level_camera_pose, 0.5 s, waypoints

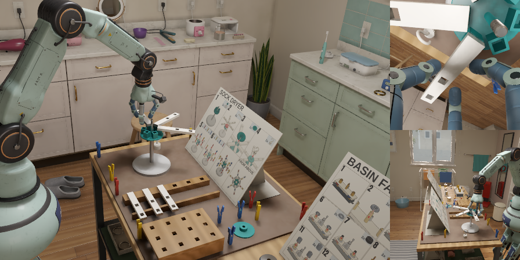R -160 718 1400, -2 99 14, -88 5 -48, 41, tips 0 -28 147, 25 15 146, -24 14 147. Base. Camera 910, 3 48 88, 100 -6 0
R460679600498599514412505452041t500500500i500500500m500500500 B500500500

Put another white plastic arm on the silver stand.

R467667587498599514400498499041m499501500
